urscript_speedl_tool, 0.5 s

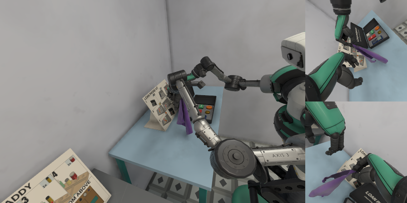R 129 360 789, -18 98 9, -94 -20 27, 0, tips 15 39 125, 24 50 125, 6 50 127, -10 43 56, -22 42 51. L 74 362 657, -18 98 9, -20 6 -98, 41, tips 15 -19 124, 24 -75 125, 6 -75 125, -10 -40 66, -22 -40 59. Base. Camera 669, -6 44 90, 99 15 0

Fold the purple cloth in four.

speedl(in_tool([0.030, 0.003, -0.004, 0.00, 0.00, 0.00]), a=5) # right
rq_move(255) # right
set_thumb([0.000, 0.000, 0.000]) # right
set_index([0.000, 0.000, 0.000]) # right
set_middle([0.000, 0.000, 0.000]) # right
set_ring([0.000, 0.000, 0.000]) # right
set_little([0.000, 0.000, 0.000]) # right
speedl(in_tool([-0.005, 0.051, 0.004, 0.05, 0.18, -0.35]), a=5) # left
rq_move(147) # left
set_thumb([0.000, 0.000, 0.000]) # left
set_index([0.000, 0.000, 0.000]) # left
set_middle([0.000, 0.000, 0.000]) # left
set_ring([0.000, 0.000, 0.000]) # left
set_little([0.002, 0.002, 0.001]) # left
set_base([0.000, 0.000, 0.000])
